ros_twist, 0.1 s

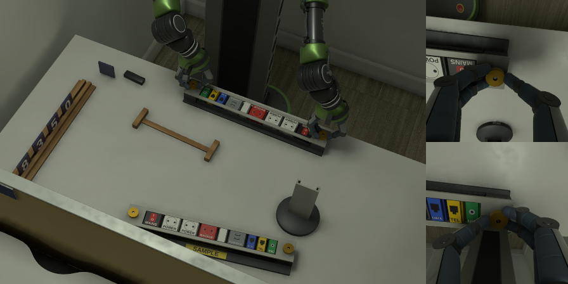R 284 -47 62, -1 0 -100, 8 -100 0, 17, tips 0 -17 144, 12 16 146, -12 18 145. L 334 364 62, 1 0 -100, 11 99 0, 17, tips 0 17 144, 12 -17 146, -12 -17 146. Base. Camera 1397 302 1543, -53 -13 -84, -30 95 4

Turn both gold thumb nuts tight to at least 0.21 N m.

right_twist: {linear: {x: 0.000, y: 0.000, z: 0.000}, angular: {x: 0.00, y: 0.01, z: -0.68}}
right_gripper: {position: 0.002}
right_thumb: {thumb_x: 0.000, thumb_y: 0.000, thumb_z: 0.000}
right_index: {index_x: 0.000, index_y: 0.000, index_z: 0.000}
right_middle: {middle_x: 0.000, middle_y: 0.000, middle_z: 0.000}
left_twist: {linear: {x: 0.003, y: 0.002, z: -0.001}, angular: {x: -0.01, y: 0.00, z: -0.68}}
left_gripper: {position: 0.002}
left_thumb: {thumb_x: 0.000, thumb_y: 0.000, thumb_z: 0.000}
left_index: {index_x: 0.000, index_y: 0.000, index_z: 0.000}
left_middle: {middle_x: 0.000, middle_y: 0.000, middle_z: 0.000}
cmd_vel: {linear: {x: 0.000, y: 0.000}, angular: {z: 0.00}}
